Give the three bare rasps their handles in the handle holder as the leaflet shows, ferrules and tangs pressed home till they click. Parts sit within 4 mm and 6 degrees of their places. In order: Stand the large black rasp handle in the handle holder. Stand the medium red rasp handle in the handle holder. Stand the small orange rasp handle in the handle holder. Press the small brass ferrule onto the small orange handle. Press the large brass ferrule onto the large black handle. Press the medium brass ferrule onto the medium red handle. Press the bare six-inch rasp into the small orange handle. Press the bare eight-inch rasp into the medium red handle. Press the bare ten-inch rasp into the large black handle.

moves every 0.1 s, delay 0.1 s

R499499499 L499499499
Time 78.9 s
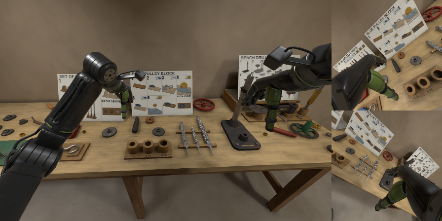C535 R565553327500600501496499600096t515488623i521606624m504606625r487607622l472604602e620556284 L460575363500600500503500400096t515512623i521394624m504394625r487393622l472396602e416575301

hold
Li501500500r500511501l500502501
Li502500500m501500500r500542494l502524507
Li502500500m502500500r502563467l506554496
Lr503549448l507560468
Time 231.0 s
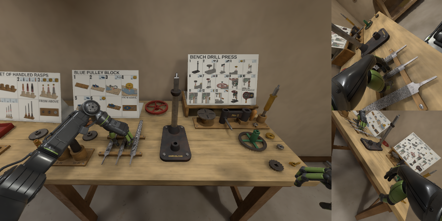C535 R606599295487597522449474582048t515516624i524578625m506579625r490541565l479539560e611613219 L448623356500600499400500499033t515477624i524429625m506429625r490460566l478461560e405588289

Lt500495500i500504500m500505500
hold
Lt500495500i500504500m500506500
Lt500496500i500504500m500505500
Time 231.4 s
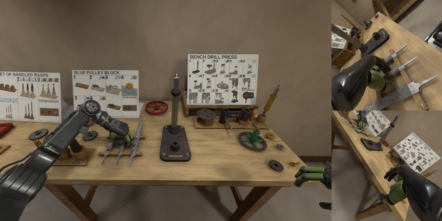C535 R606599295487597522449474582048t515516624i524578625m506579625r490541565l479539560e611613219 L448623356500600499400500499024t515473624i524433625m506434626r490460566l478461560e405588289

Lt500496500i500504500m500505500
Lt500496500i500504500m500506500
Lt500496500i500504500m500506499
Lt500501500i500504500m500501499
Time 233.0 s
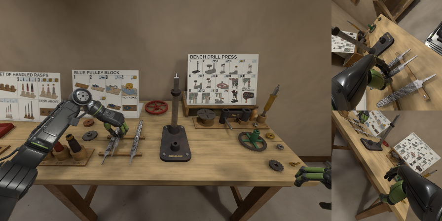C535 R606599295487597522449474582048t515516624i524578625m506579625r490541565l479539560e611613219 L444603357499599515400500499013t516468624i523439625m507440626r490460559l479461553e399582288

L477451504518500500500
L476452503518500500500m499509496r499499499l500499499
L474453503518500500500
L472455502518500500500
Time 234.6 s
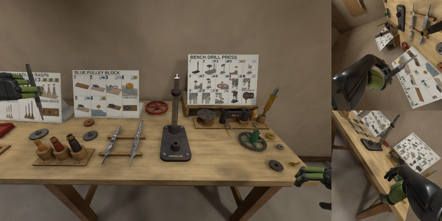C535 R606599295487597522449474582048t515516624i524578625m506579625r490541565l479539560e611613219 L381550348497530595400499497013t516468624i523439625m507440625r490458556l478459551e374579249

L470524481514499500500e513542489
L472531481515499500500
L476536482514499500500
L482533486512500500500
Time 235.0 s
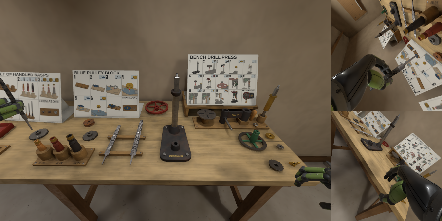C535 R606599295487597522449474582048t515516624i524578625m506579625r490541565l479539560e611613219 L369562339496508600400500496013t516468624i523439625m507440625r490458556l478459551e382598244

L490525491509500501500
L497514496
Lt499486496i500505498r500499499l500499500
hold
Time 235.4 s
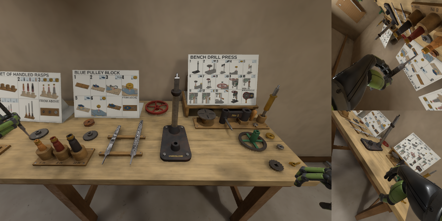C535 R606599295487597522449474582048t515516624i524578625m506579625r490541565l479539560e611613219 L366568336496499600400499496013t516468624i523439625m507441625r490458556l478459551e386604243

hold
hold
hold
hold
L501499502
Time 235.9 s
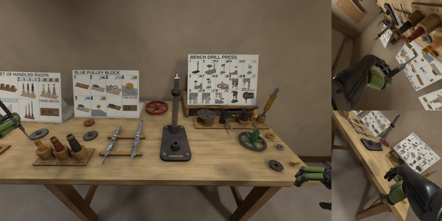C535 R606599295487597522449474582048t515516624i524578625m506579625r490541565l479539560e611613219 L366568336496500600400499496013t515468624i524439625m507440625r490457556l478458551e386604243

L502499502
hold
L501500501
hold
hold
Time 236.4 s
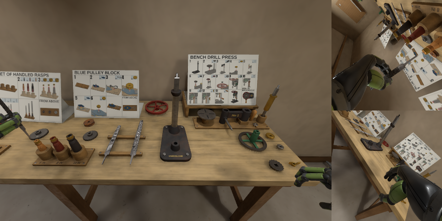C535 R606599295487597522449474582048t515516624i524578625m506579625r490541565l479539560e611613219 L366568337496500600400499496013t515468624i524439625m507440625r490457556l478458551e386604243

L501502502501500500500
L502506503501501501500
L502509504501502501500
L503509504502502502500
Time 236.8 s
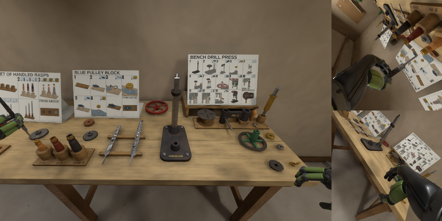C535 R606599295487597522449474582048t515516624i524578625m506579625r490541565l479539560e611613219 L367571338498498600400498498013t515468624i524439625m507440625r490457556l478458551e387605244

L502507503
hold
hold
hold
Lt501486496i499504499m499510495
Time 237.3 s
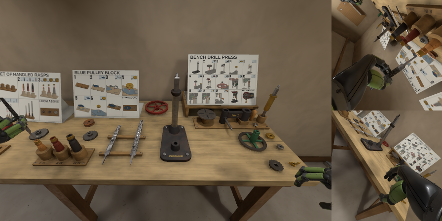C535 R606599295487597522449474582048t515516624i524578625m506579625r490541565l479539560e611613219 L367573338498497600400497498013t515468624i524439625m507440625r490457556l478458551e388606245

hold
hold
hold
hold
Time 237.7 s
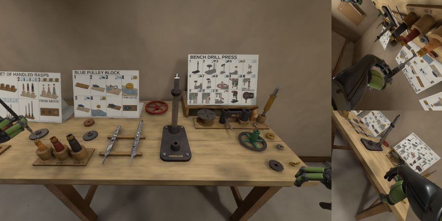C535 R606599295487597522449474582048t515516624i524578625m506579625r490541565l479539560e611613219 L367573338498497600400497498013t516468624i523439625m506441625r490457556l478458551e388606245

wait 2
L500500500
L498501501
L497502502t499486496i500505499m499508497
L498503501
L500504501
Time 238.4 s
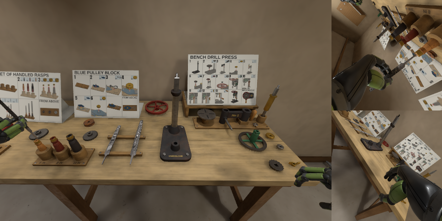C535 R606599295487597522449474582048t515516624i524578625m506579625r490541565l479539560e611613219 L366574338498497600400497498013t516468624i524439625m506441625r490457556l478458551e387606245

L501506501
L501507501
L500499501500500500500
L499498501499500500500
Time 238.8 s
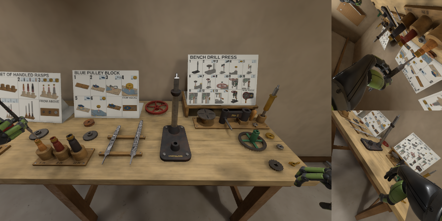C535 R606599295487597522449474582048t515516624i524578625m506579625r490541565l479539560e611613219 L366574339498496600400497498013t514468624i524439625m505441625r490457556l478458551e388606245

hold
L500500501
hold
hold
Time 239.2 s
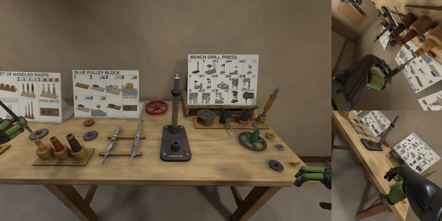C535 R606599295487597522449474582048t515516624i524578625m506579625r490541565l479539560e611613219 L366574339498497600400497498013t515468624i524439625m505441625r490457556l478458551e388606245

L500497500
L500495500
L500495501
hold
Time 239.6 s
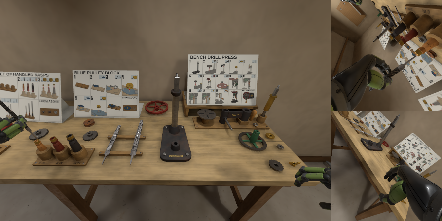C535 R606599295487597522449474582048t515516624i524578625m506579625r490541565l479539560e611613219 L366573339498497600400497498013t515468625i524439625m505441625r490457556l478458551e387605245

hold
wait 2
L501500499
L501500497
L501500496t502486496i499506498m500509496
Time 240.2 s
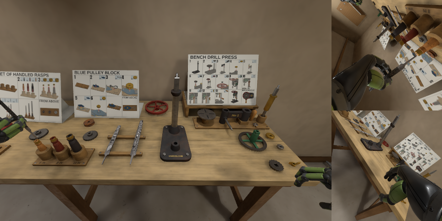C535 R606599295487597522449474582048t515516624i524578625m506579625r490541565l479539560e611613219 L366573338498497600400497498013t515468625i524439625m505441625r490457556l478458551e387606245

L501501496
L501502497
L501504499
L500504500
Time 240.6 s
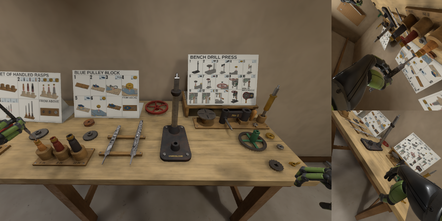C535 R606599295487597522449474582048t515516624i524578625m506579625r490541565l479539560e611613219 L367574336498497600400497498013t516469625i524439625m506441625r490457556l478458551e388607244

L500504501499500501500
L501504502
L501504502498500501500
L501504502498500501500
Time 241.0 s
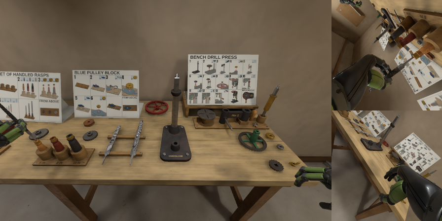C535 R606599295487597522449474582048t515516624i524578625m506579625r490541565l479539560e611613219 L367576337498499600400496498013t516469625i524439625m506441625r490457556l478458551e388607243

L502504502498499501500
L502504503498499501500
L502503503498500501500
L501503502498500501500
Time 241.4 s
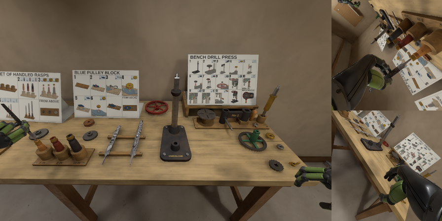C535 R606599295487597522449474582048t515516624i524578625m506579625r490541565l479539560e611613219 L367579338498502600400494498013t516469625i524439625m506441625r490457556l478458551e388607243

L501504502498500501500
L501505501
L501505501
L501505500
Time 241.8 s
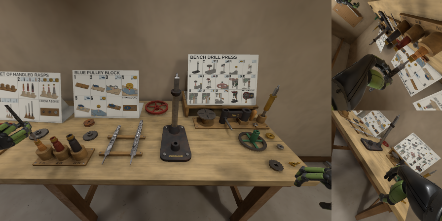C535 R606599295487597522449474582048t515516624i524578625m506579625r490541565l479539560e611613219 L367581338498503600400493498013t516469625i524439625m506441625r490457556l478458551e388607243

L500504500
L500503500
L500503501
L501503501
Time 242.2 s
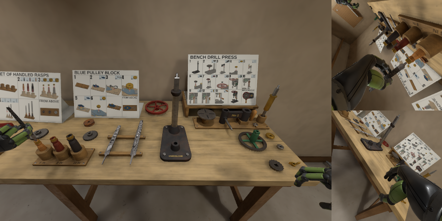C535 R606599295487597522449474582048t515516624i524578625m506579625r490541565l479539560e611613219 L367583338498503600400493498013t515469625i524439625m506441625r490457556l478458551e389608243

L501503501
L500504500
L500505501
L500500501500500500500
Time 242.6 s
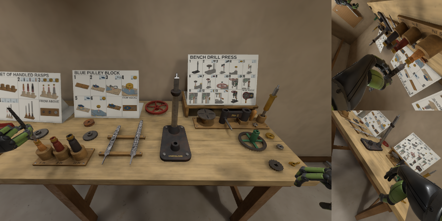C535 R606599295487597522449474582048t515516624i524578625m506579625r490541565l479539560e611613219 L367583338498502600400493498013t514469625i524439625m505441625r490457556l478458551e389609243

hold
L500500501499500500500
hold
hold
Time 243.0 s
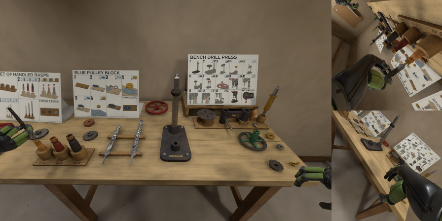C535 R606599295487597522449474582048t515516624i524578625m506579625r490541565l479539560e611613219 L367583338498503600400493498013t515469625i524439625m506441625r490457556l478458551e389608243

hold
Lt502486496i498506498m500508496
Lt501493498i499503499m500504498
Lt500501500i501500500m500499500
Lt500502500i501497500m500498500
Lt500504500i500495500m500496500
Lt500506500i500492500m500491500r500502502l500501502
Lt500504500i499495500m500493500r500501503l501502503
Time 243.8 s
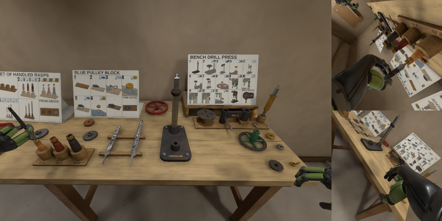C535 R606599295487597522449474582048t515516624i524578625m506579625r490541565l479539560e611613219 L367583338498503600400493498021t515472625i524435625m506438625r490457556l478458551e389608243

Lr500502507l501502506
Ll501501503
Lm501500500r500501503
Lt501499500r500500502l500500502
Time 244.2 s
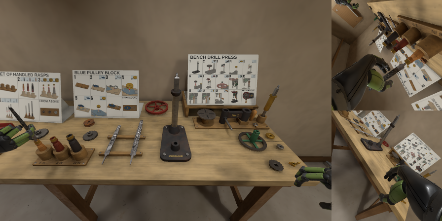C535 R606599295487597522449474582048t515516624i524578625m506579625r490541565l479539560e611613219 L367583338498503600400493498029t514476625i524432625m506432625r490460563l479460556e389608243

Lr500500502
Lr500500502
Lr500500502l500500502
L500499500
L500499493l501500501
L501499481t500501500i500499500m500499500
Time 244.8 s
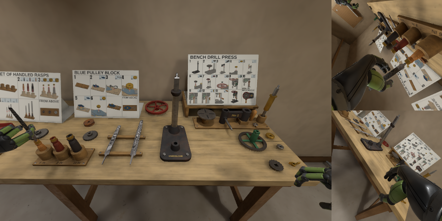C535 R606599295487597522449474582048t515516624i524578625m506579625r490541565l479539560e611613219 L367583338498503600400493498028t515475625i524432625m507432625r490460566l478461559e389609242

L507495473499500500500t500510500i500490500m500490500
L517489473497501499500
L529481480494503498500
L538475490491504497500
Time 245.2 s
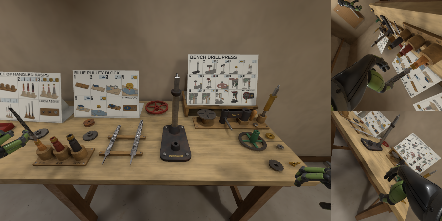C535 R606599295487597522449474582048t515516624i524578625m506579625r490541565l479539560e611613219 L373580327499506600400494499045t515483625i524423625m507423625r490460566l479461559e391611235

L542471501488505496500
L542471509485506495500e478473506
L541473516483506496500e473463511
L541476521483506497500e474456517
